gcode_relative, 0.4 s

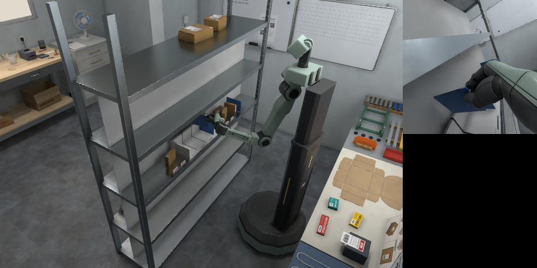R 568 278 231, 90 8 -43, 17 -97 15, 0, tips 19 47 148, 30 65 150, 8 66 150, -13 52 68. Base. Camera -730 1636 1440, 57 -57 -58, -70 -71 1

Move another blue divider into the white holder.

G91 G1 X-2.2 Y15.2 Z-7.0 A1.0 B-0.6 C0.9 S0.0
